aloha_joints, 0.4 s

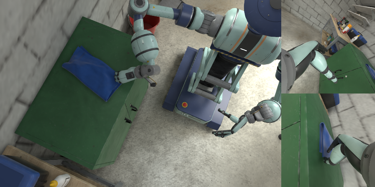R joints -44 107 40 121 42 -103 72, 454 -529 920, -21 -57 -80, 77 -60 22, 11, tips 15 30 124, 15 67 125, 6 43 74, -10 40 66. L joints 25 23 -20 134 43 -75 90, 479 27 927, 7 -93 -36, -97 -14 19, 96, tips 15 12 123, 21 -106 124, 4 -106 125, -13 -107 122. Torso joints 263. Camera 784 -255 2058, -24 -11 -96, -40 91 -1
[0.433, 0.395, -0.345, 2.346, 0.748, -1.306, 1.562, 1.00, 0.015, 0.012, 0.123, 0.021, -0.106, 0.124, 0.004, -0.106, 0.125, -0.013, -0.107, 0.122, -0.773, 1.873, 0.697, 2.121, 0.737, -1.795, 1.248, 0.11, 0.015, 0.030, 0.124, 0.015, 0.067, 0.125, 0.006, 0.043, 0.074, -0.010, 0.040, 0.066, 0.263]

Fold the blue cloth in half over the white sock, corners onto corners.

[0.433, 0.395, -0.345, 2.345, 0.748, -1.306, 1.562, 1.00, 0.015, 0.012, 0.123, 0.021, -0.106, 0.124, 0.004, -0.106, 0.125, -0.013, -0.107, 0.122, -0.775, 1.874, 0.695, 2.110, 0.733, -1.784, 1.245, 0.02, 0.015, 0.036, 0.125, 0.016, 0.059, 0.125, 0.006, 0.044, 0.075, -0.010, 0.040, 0.066, 0.263]
